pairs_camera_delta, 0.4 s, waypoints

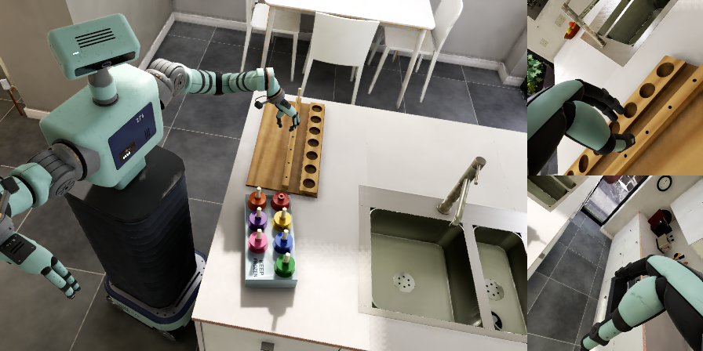R -366 174 672, -7 63 77, 89 39 -24, 81, tips 13 -10 103, 18 89 104, 3 90 105. L 83 -181 1439, -7 64 77, -96 -25 11, 27, tips 13 -19 104, 20 -59 105, 6 -59 105. Base. Camera 1160, 8 -63 -77

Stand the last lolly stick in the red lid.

R: position x=+0 y=+0 z=+0 | L: position x=+38 y=-106 z=+96 rotation rx=+1.1 ry=-6.0 rz=-6.9 grip=+1 index index_x=+0 index_y=+0 index_z=+0 middle middle_x=+0 middle_y=+0 middle_z=+0 | base forward=+0 left=+0 turn_left=+0.0
